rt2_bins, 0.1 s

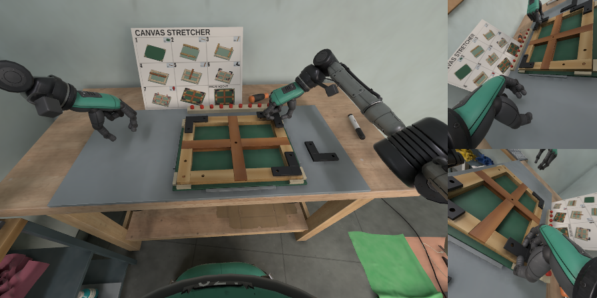R 592 -227 50, 0 0 -100, 0 100 0, 13, tips 18 27 107, 18 65 108, 6 45 63, -10 42 56, -22 42 51. L 476 262 125, -1 -1 -100, -70 71 0, 41, tips 15 -18 124, 24 -74 125, 6 -75 126, -10 -40 66, -21 -39 59. Base. Head -3 46. Camera 114 -4 462, 64 -4 -77, -5 -100 0

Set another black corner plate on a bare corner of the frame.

0 127 127 126 124 128 130 255 128 128 128 128 128 128 128 128 128 128 128 128 128 128 128 128 128 128 128 128 128 145 128 128 128 128 128 128 128 128 128 128 128 128 128 128 128 128 128 128 128 128
